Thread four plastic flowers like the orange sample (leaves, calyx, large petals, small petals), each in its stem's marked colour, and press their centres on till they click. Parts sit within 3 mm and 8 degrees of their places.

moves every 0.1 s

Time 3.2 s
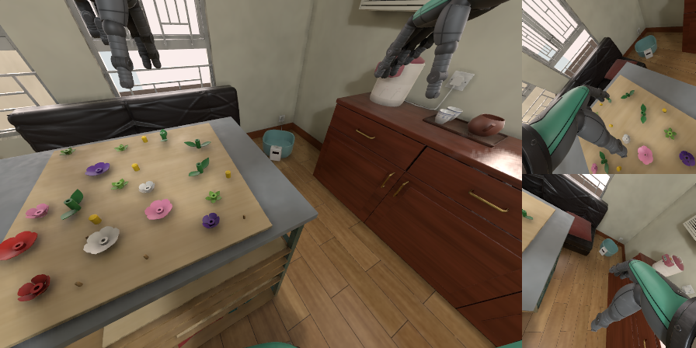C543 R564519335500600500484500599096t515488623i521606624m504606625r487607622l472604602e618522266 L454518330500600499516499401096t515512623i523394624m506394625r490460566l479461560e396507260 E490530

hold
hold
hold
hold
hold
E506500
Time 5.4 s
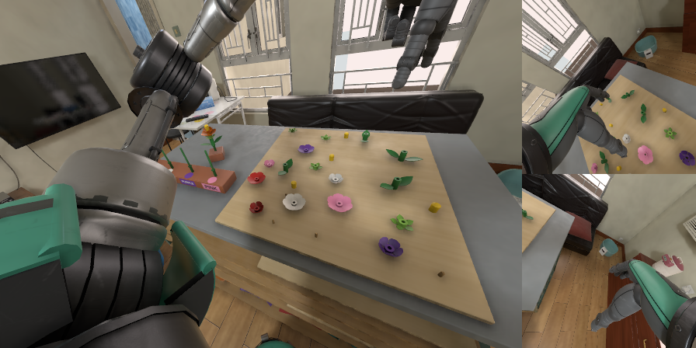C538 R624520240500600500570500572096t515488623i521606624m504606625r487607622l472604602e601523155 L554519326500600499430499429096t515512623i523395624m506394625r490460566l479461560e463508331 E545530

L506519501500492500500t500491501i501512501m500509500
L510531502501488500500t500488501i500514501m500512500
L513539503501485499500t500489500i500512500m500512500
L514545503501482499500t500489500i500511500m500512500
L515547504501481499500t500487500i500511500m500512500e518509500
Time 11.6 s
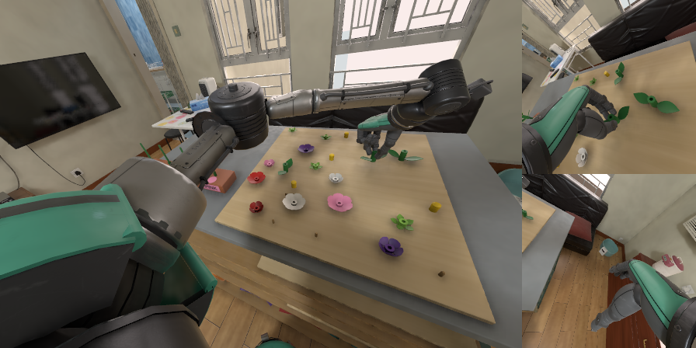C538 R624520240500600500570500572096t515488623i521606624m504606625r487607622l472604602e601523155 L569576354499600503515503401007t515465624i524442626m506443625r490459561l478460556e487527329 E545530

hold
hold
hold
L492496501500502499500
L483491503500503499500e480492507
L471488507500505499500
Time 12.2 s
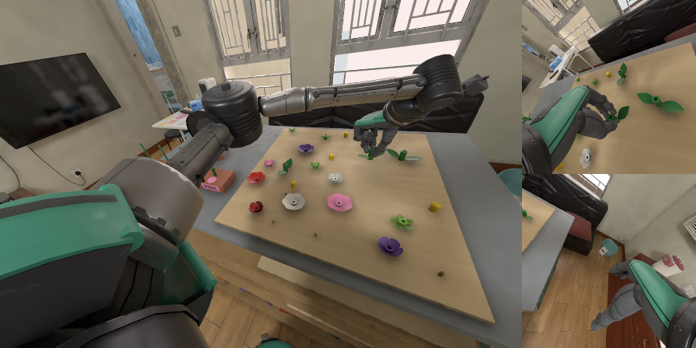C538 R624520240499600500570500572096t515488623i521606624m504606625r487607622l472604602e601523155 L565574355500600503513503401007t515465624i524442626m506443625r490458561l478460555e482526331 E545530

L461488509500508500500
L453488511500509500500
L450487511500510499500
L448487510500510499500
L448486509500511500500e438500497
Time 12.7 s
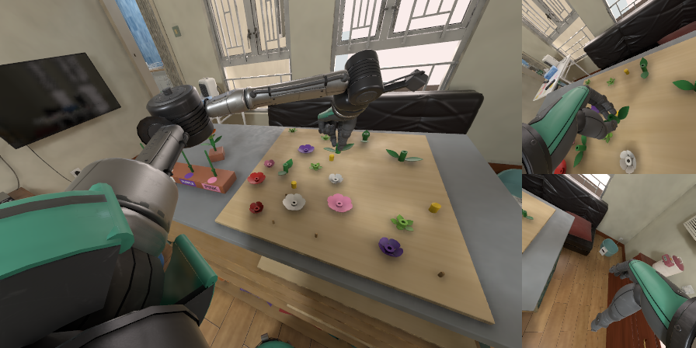C538 R624520240500600500570500572096t515488623i521606624m504606625r487607622l472604602e601523155 L543568360502600503496504400007t515465624i524442626m506443625r490458561l478460555e454525335 E545530

L448485509500510500500e440502492
L448486508500510500500t500496499i499504499e440505487
L447487506500510500500
L447485505500511499500
L447487503500511499500
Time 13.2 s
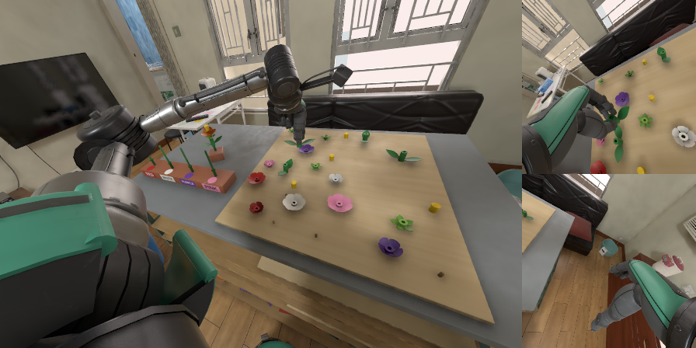C538 R624520240500600500570500572096t515488623i521606624m504606625r487607622l472604602e601523155 L516561364504600503478504403007t515465625i523442626m506443625r490458561l478460555e423528328 E545530

L447486502500510500500
L447486500500510500500
L448486499500510500500
L447486498500510500500
L447486497500510500500e469520463
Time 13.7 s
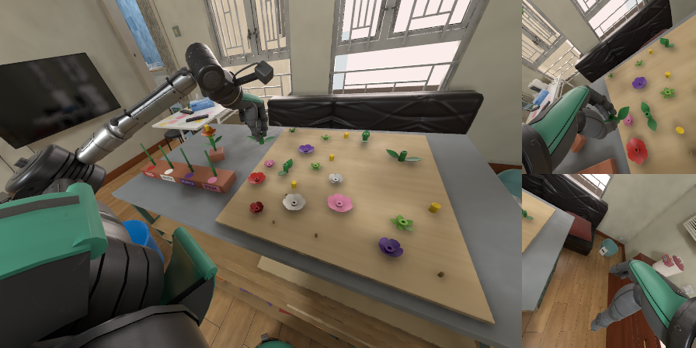C538 R624520240500600500570500572096t515488623i521606624m504606625r487607622l472604602e601523155 L488554364506600503460505408007t515465625i523442626m506443625r490458561l478460555e401536311 E545530

L447487495500511499500e476522463
L448487495500511499500e481521467
L448486494500510500500e486519471
L450488493500510500500
L457489494500509500500
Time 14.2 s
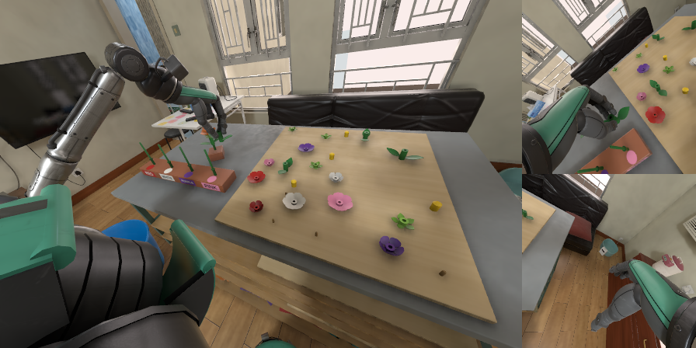C538 R623519240500600500570500572096t515488623i521606624m504606625r487607622l472604602e601523156 L461546361508600503444507418007t515465625i523442626m506443625r490458561l478460555e390546293 E545530

L464492495500507500500
L476499497500505500500
L486505498
hold
hold
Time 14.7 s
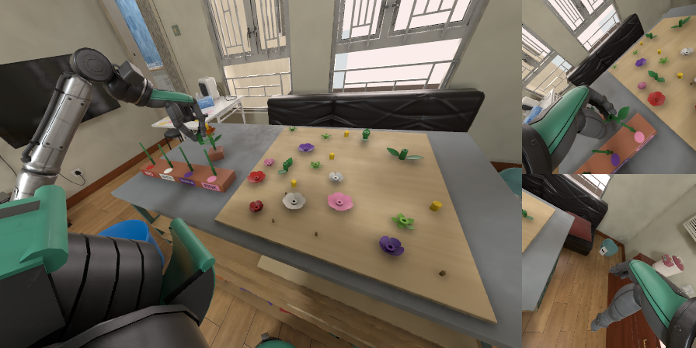C538 R623519240500600500570500572096t515488623i521606624m504606625r487607622l472604602e601523156 L450545360509600502438507422007t515465625i523442626m506443625r490458561l478460555e389549287 E545530

L500500500
hold
L500501500
L500505499499501499500
L500509499497500497500e500507496
L499508499
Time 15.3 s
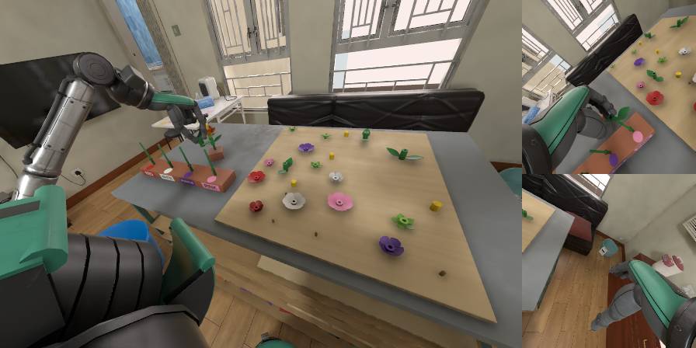C538 R623519240500600500570500572096t515488623i521606624m504606625r487607622l472604602e601523155 L450547359510600501437507422007t515465625i523442626m506443625r490458561l478460555e388551286 E545530

hold
hold
hold
L501500500
L500502500
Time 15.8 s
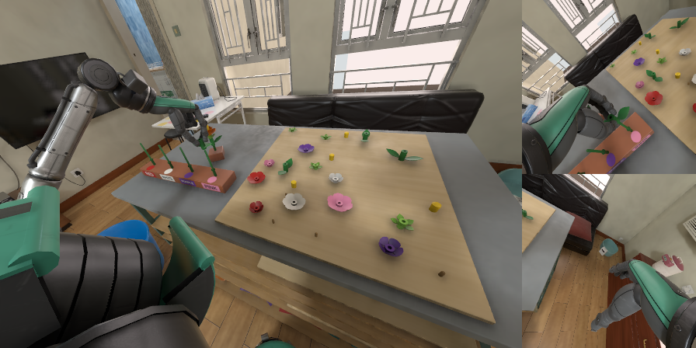C538 R624520240500600500570500572096t515488623i521606624m504606625r487607622l472604602e601523155 L450549359512599499438507422007t515465625i523442626m506443625r490458561l478460555e389552286 E545530

L500503500
L500504500
L500504500t499496499i500504498m501501500
L500504500
L500505500
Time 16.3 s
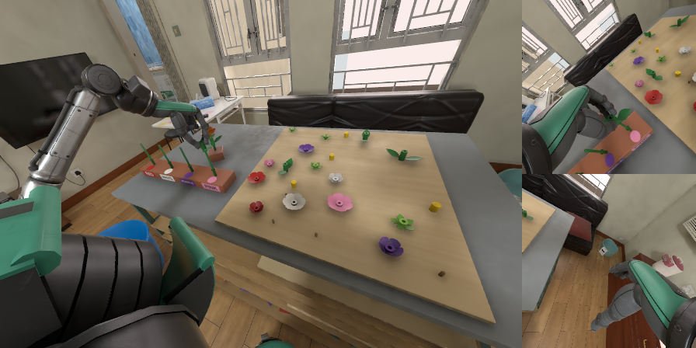C538 R624520240500600500570500572096t515488623i521606624m504606625r487607622l472604602e601523155 L450551360511599499438507422007t514465625i524443625m507443626r490458561l478460555e388552285 E545530

L500506500
L500508500
L500510500
L500513500t502495499i499502499
L500516499
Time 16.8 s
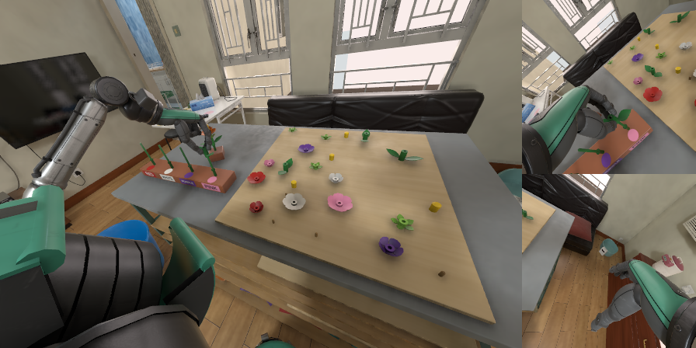C538 R624520240500600500570500572096t515488623i521606624m504606625r487607622l472604602e601523155 L450557360512599499438507422007t514465625i524443625m507443626r490458561l478460555e388553283 E545530

L500520499e500507491
L500523500e500509490
L500521500
L500516500
L500510500
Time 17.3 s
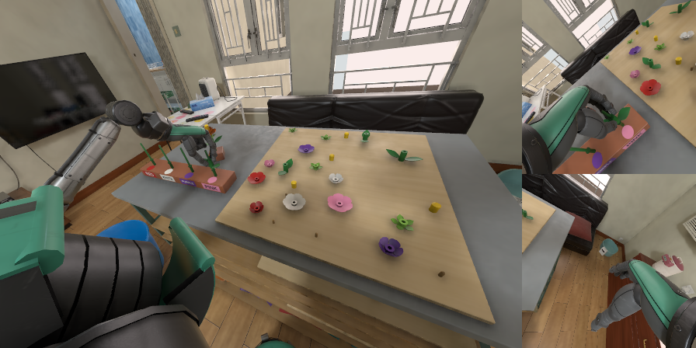C538 R624520240500600500570500572096t515488623i521606624m504606625r487607622l472604602e601523155 L450567360511599499438507422008t514465625i524442625m507443626r490458561l478460555e388556278 E545530

L500506500
L500503500
hold
hold
hold
Lt501498499i500502499m500501499
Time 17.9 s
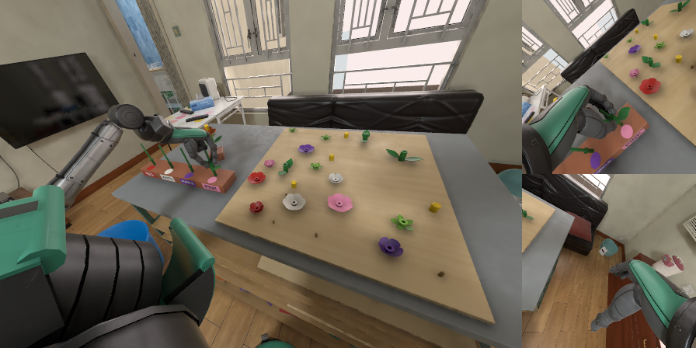C538 R624520240500600500570500572096t515488623i521606624m504606625r487607622l472604602e601523155 L450568360511599499438507422008t514465625i524442625m507443626r490458561l478460555e388556277 E545530

Lt500499500i500501500m500501500
Lt500501500i500499500m500499500
Lt500501500i500498500m500498500
Lt500502500i500497500m500497500
Lt500503500i500497500m500496500
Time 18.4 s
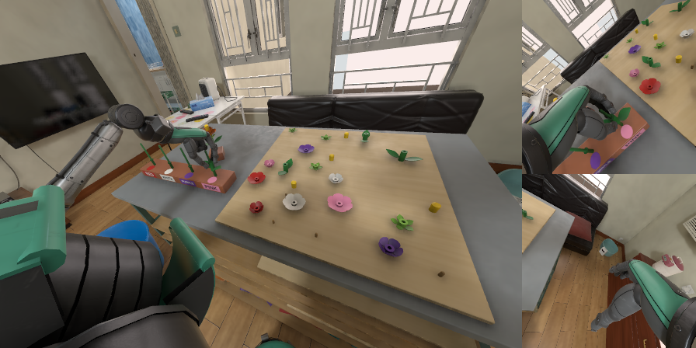C538 R624520240500600500570500572096t515488623i521606624m504606625r487607622l472604602e601523155 L450568360512599499438507422013t514468625i524439625m507440626r490458561l478460555e388556277 E545530

Lt500505500i500495500m500494500r500500502l500500501
Lt501503500l500501502
Ll501501503
Lr499500502
L500495499l500500502
L500486499m499500500r500500502
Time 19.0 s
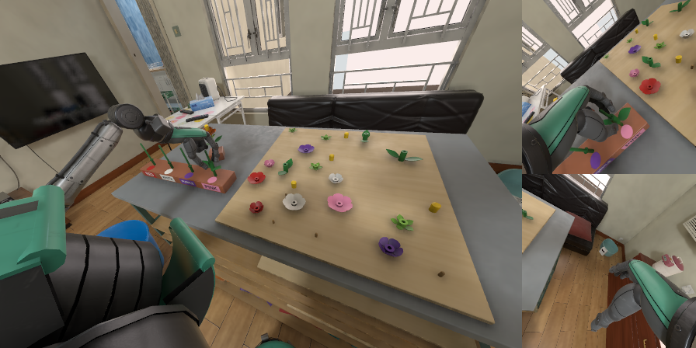C538 R624520240500600500570500572096t515488623i521606624m504606625r487607622l472604602e601523155 L450568360512599499438507422021t515471625i524435625m507435626r490459564l479461559e388556277 E545530

L500475500r500501501l500500501
L500465500500501500500r500501501e502493517
L504466500500503500500r500501501e504494521
L512474500501506500500e504492520
L521487501501511501500t500502500i500498500m500498500e504490520
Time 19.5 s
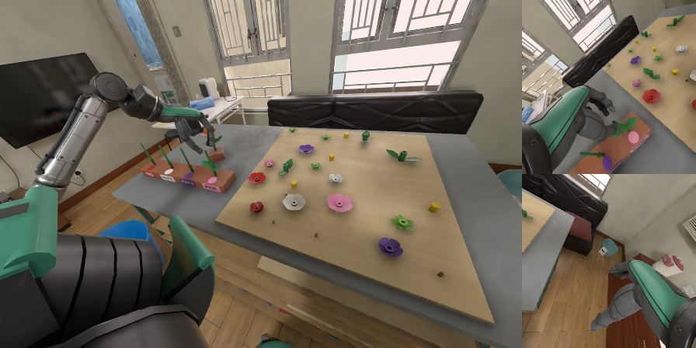C538 R624520240500600500570500572096t515488623i521606624m504606625r487607622l472604602e601523155 L452553360512599499435507425021t515472625i524435625m506435626r490460566l479461560e389553285 E545530

L529499501501516501500e505490520
L534508501501518501500e506493519
L535512501502519501500e507492519
L535514501502519501500e507491519
L535515501501519501500e508492520
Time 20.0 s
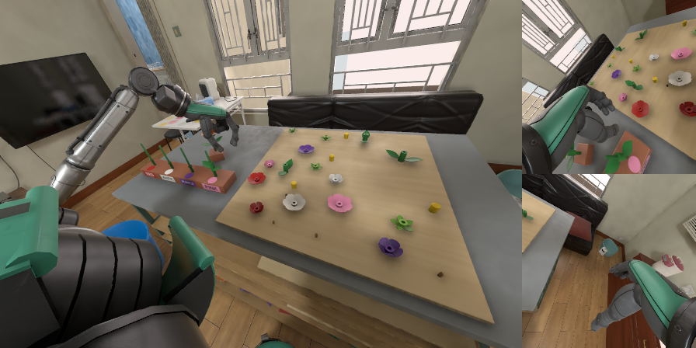C538 R624520240500600500570500572096t515488623i521606624m504606625r487607622l472604602e601523155 L469557360509600499414507449025t515473625i524433625m506433626r490460566l479461560e392548296 E545530

L535515501501519501500
L535514501502519501500
L535514501502518501500
L535514501502518501500
L535515501501519501500
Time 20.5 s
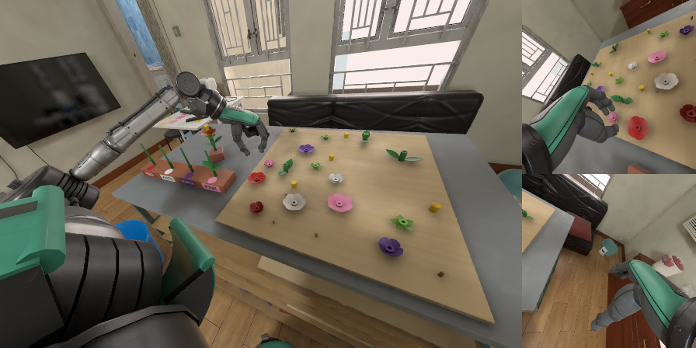C538 R624520240500600500570500572096t515488623i521606624m504606625r487607622l472604602e601523155 L487564360506600498402505480025t515473625i524433625m506433626r490460566l479461560e399541308 E545530

L535515500501519501500
L534515501502518500500
L533515501502518500500
L527514500501515501500
L518512500501509501500
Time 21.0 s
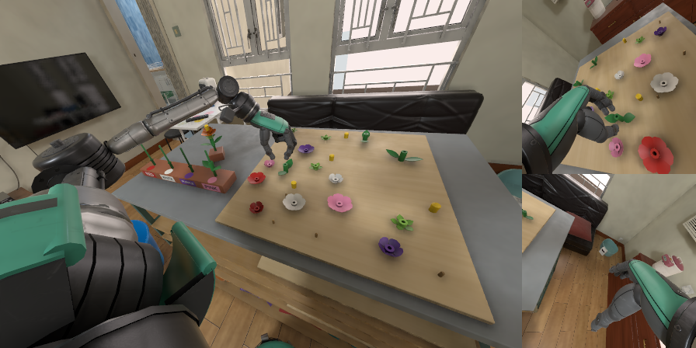C538 R624520240500600500570500572096t515488623i521606624m504606625r487607622l472604602e601523155 L504572361503600499401503513025t515473625i524433625m506433626r490460566l479461560e410534320 E545530

L508509500501504500500
L502504500
hold
L500499500
hold
L500502500
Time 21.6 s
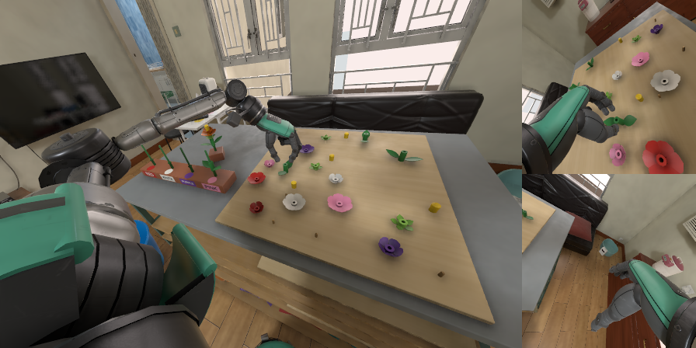C538 R624520240500600500570500572096t515488623i521606624m504606625r487607622l472604602e601523155 L506575361503600500401503516025t515473625i524433625m506433626r490460566l479461560e412533322 E545530

L500507500500501500500
L500511500
L500512500
L500510500
L500507500
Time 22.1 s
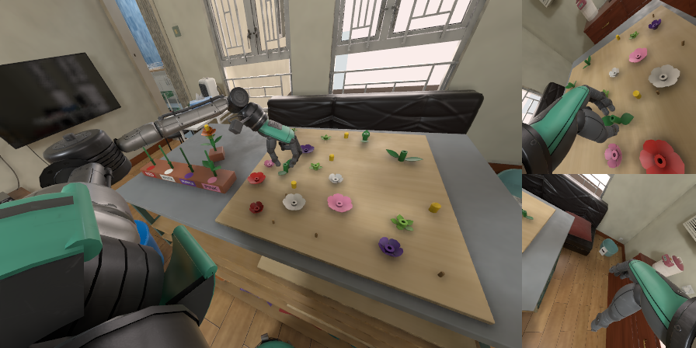C538 R624520240500600500570500572096t515488623i521606624m504606625r487607622l472604602e601523155 L506580361503600499402503517025t515473625i524433625m506433626r490460566l479461560e412534322 E545530

L500504500
L500502500
hold
L500500500t500495500i500503500m500503500
Lt500493500i500505500m500506500
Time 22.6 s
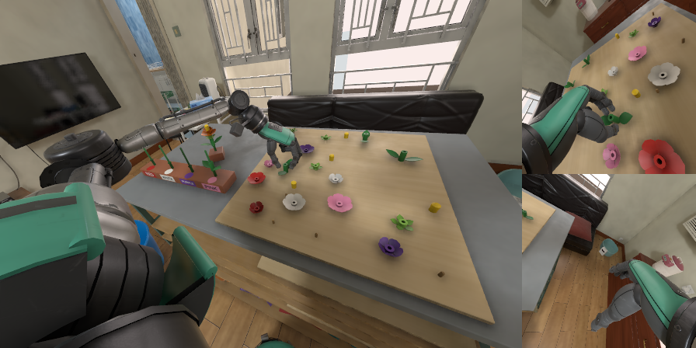C538 R624520240500600500570500572096t515488623i521606624m504606625r487607622l472604602e601523155 L506581361503600499402503517025t515473625i524433625m506433626r490460566l479461560e412534322 E545530

Lt500493500i500505500
Lt500493500i500506500m500506500
Lt500494500i500506500m500506500
Lt500494500i500506500m500506500
Lt500499499i499501499m500506499
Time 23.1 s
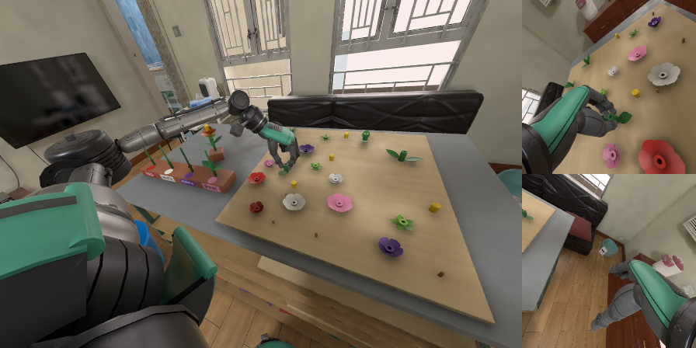C538 R624520240500600500570500572096t515488623i521606624m504606625r487607622l472604602e601523155 L506581361503600499402503517007t515464626i524441626m506442626r490460566l479461560e412534322 E545530

Lt500494498i499503499m500502499
Lt501492497m500501498r500500498l500500498
L500496500r500500497l501500497
L500492500t500494498m500502499r500500497
L500487500m500503499r500500497l501499498
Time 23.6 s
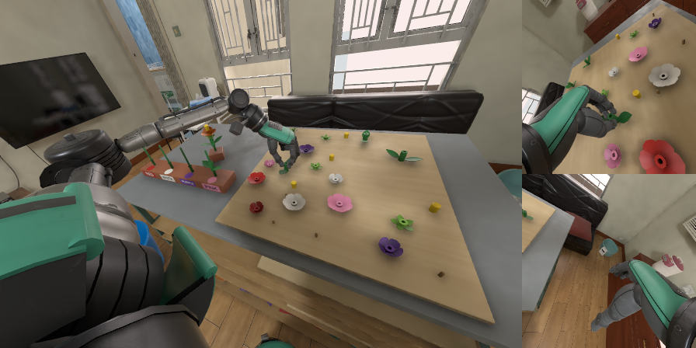C538 R624520240500600500570500572096t515488623i521606624m504606625r487607622l472604602e601523155 L506580361503600500402503517006t515463625i524441626m506442625r490460563l479461557e412534322 E545530

L499485500
L500489500
hold
hold
hold
hold
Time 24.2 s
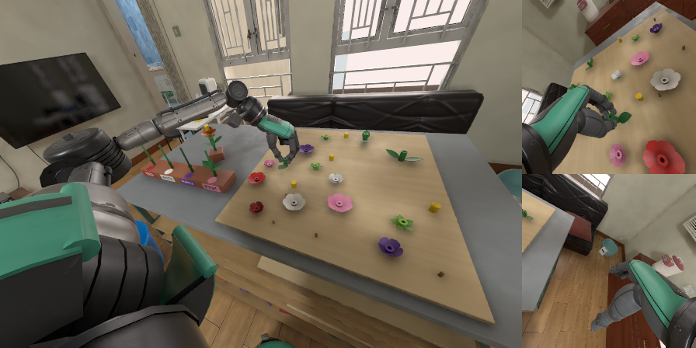C538 R624520240500600500570500572096t515488623i521606624m504606625r487607622l472604602e601523155 L506576361503600499402503517006t515463624i524442626m506442626r490460562l479460556e413533322 E545530

L492494500500497499500t501495499r500499499l500500499
L484489501500494499500
L472484502500490499500
L464481503499486499500
L457479504499484499500e477517474
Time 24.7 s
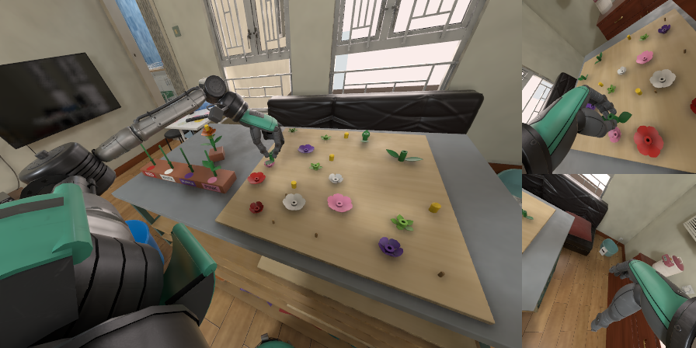C538 R624520240500600500570500572096t515488623i521606624m504606625r487607622l472604602e601523155 L496570362505600500400505503006t515463625i524442626m506442626r490459561l479460555e405536315 E545530

L454478504500483499500
L454478504500482499500
L453478504499482500500
L453477505499482500500
L453477505500482500500e491513482
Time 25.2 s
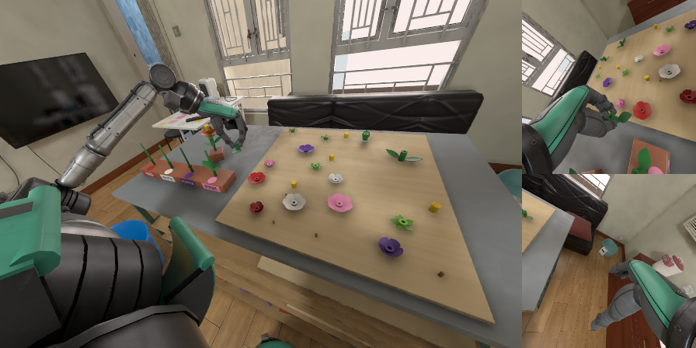C538 R624520240500600500570500572096t515488623i521606624m504606625r487607622l472604602e601523155 L470557365507600501405507469006t515463625i524442626m506442626r490459561l479460555e395545302 E545530

L453477505500482499500
L453478504500482499500
L453482504499483500500
L453487504499483500500
L453491505500482499500e495508485
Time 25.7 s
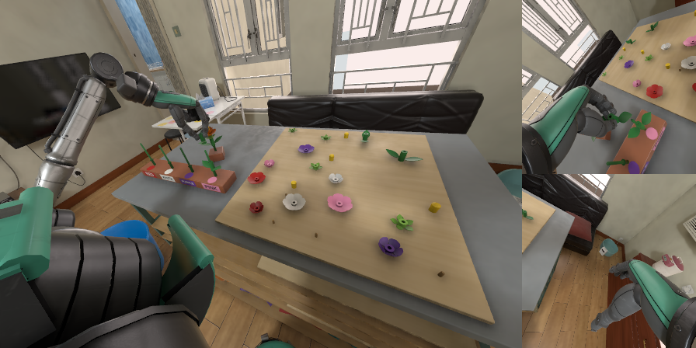C538 R624520240500600500570500572096t515488623i521606624m504606625r487607622l472604602e601523155 L448548367508600503418508443006t515463625i524442626m506442626r490459561l479460555e391549293 E545530

L454492504500482499500e496508486
L458494504500484499500e497506489
L464496504500486500500e497503490
L475502502499490500500
L486504501500495500500
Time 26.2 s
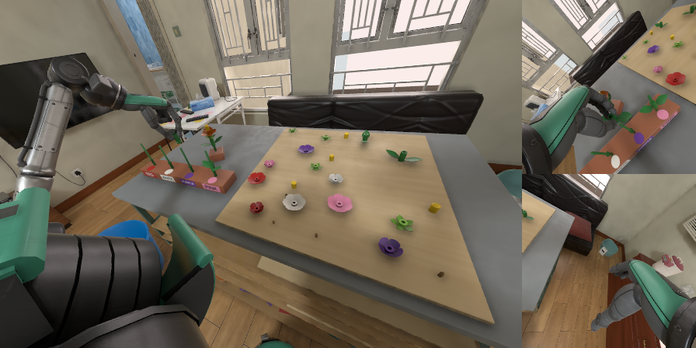C538 R624520240500600500570500572096t515488623i521606624m504606625r487607622l472604602e601523155 L428547369509599505437509423006t515463625i524442626m506442626r490459561l479460555e389553287 E545530

L494505501
L499502500
L501500500500500501500
hold
hold
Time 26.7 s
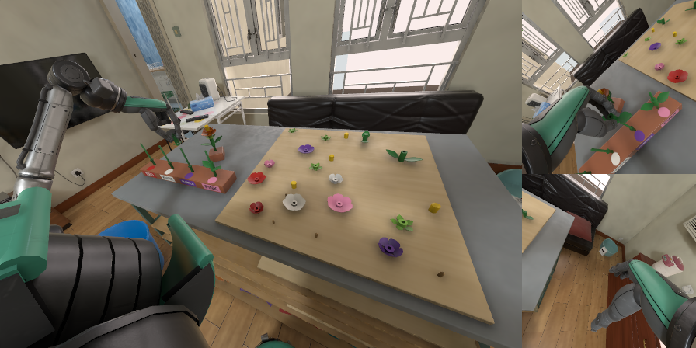C538 R624520240500600500570500572096t515488623i521606624m504606625r487607622l472604602e601523155 L427548369508600505437509423006t515463625i524442626m506442626r490459561l479460555e389553286 E545530

L500502500
L501505500
L501507500
L500507500
L499506500
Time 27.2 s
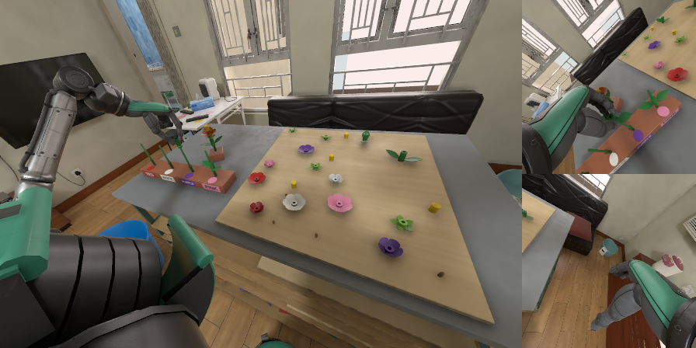C538 R624520240500600500570500572096t515488623i521606624m504606625r487607622l472604602e601523155 L427550369508600505437509423006t515463625i524442626m506442626r490459561l479460555e389554285 E545530

L500505500
L500505500
L500506500
L500508499
L500510499
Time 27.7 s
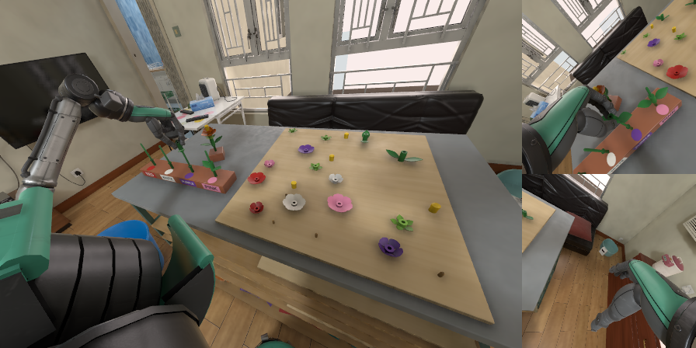C538 R624520240500600500570500572096t515488623i521606624m504606625r487607622l472604602e601523155 L427554369508600505437509423006t515463625i524442626m506442626r490459561l479460555e389555283 E545530

L500513500
L500516500e501509494
L500521500
L500523500
L500520500
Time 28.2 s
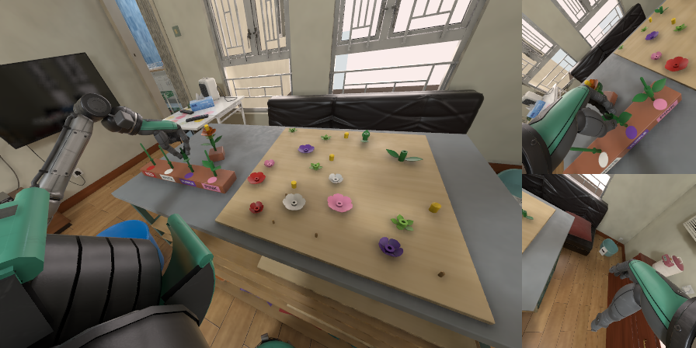C538 R624520240500600500570500572096t515488623i521606624m504606625r487607622l472604602e601523155 L427564369508600505437509423006t515463625i524442626m506442626r490459561l479460555e389558279 E545530

L500515499
L500510500
L500507500
L500504500
hold
